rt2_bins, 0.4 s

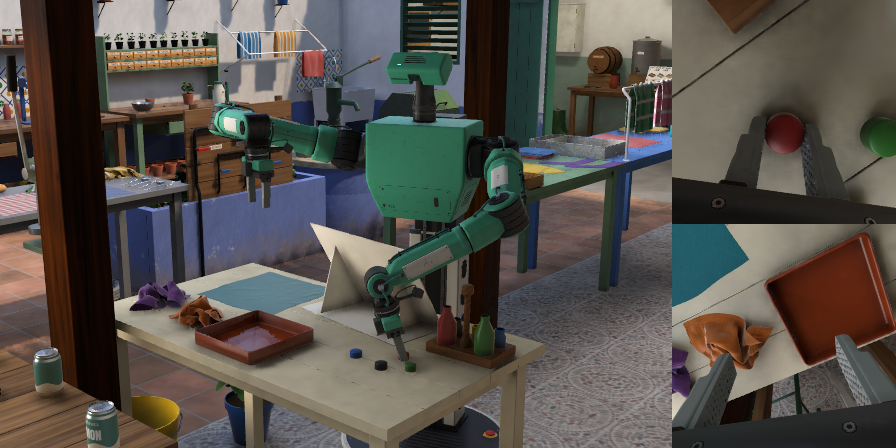R 544 -316 377, -1 0 -100, 56 83 0, 79. L 600 138 15, -15 27 -95, 89 46 -1, 28. Base. Camera 2605 886 887, -88 -41 -24, -42 91 -1

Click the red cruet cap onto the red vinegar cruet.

0 128 128 128 128 128 128 72 128 128 154 128 128 128 254 128 128 128
